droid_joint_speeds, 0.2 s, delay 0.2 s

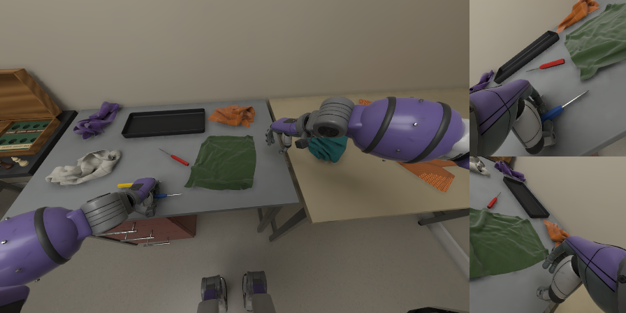R joints 87 64 -85 117 52 -47 34, 476 -182 912, 0 0 -100, 87 50 0, 34, tips 15 22 124, 24 72 126, 6 71 125, -10 40 66. L joints 31 68 -53 125 8 -56 73, 368 254 796, 0 0 -100, -100 -3 0, 4, tips 17 -33 106, 18 -60 107, 6 -44 67, -10 -41 59. Torso joints 465. Base. Head -5 55. Camera 142 -6 1342, 57 -5 -82, -9 -100 0

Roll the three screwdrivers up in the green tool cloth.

[0.00, 0.00, 0.00, 0.00, 0.00, 0.00, 0.00, 0.64, 0.000, 0.000, 0.000, 0.000, 0.000, 0.000, 0.000, 0.000, 0.000, 0.000, 0.000, 0.000, 0.06, 0.05, 0.04, 0.12, 0.12, -0.10, -0.04, 1.00, 0.000, 0.000, 0.000, 0.000, 0.000, 0.000, 0.000, 0.000, 0.000, 0.000, 0.000, 0.000, 0.000, 0.000, 0.000, 0.00, 0.00, 0.00]
